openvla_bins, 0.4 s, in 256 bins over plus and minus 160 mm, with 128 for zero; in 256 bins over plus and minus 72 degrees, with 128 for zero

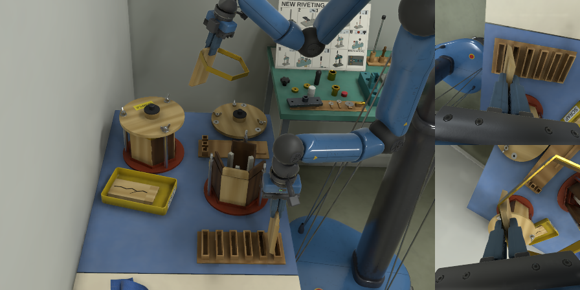R -23 -313 1590, -33 73 60, 69 62 -38, 10. L 159 181 1314, -5 77 64, -100 -4 -4, 7. Base. Camera 1149, 5 -76 -64

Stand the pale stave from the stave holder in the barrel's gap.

128 128 128 128 128 128 1 147 95 159 129 123 123 1 128 128 128
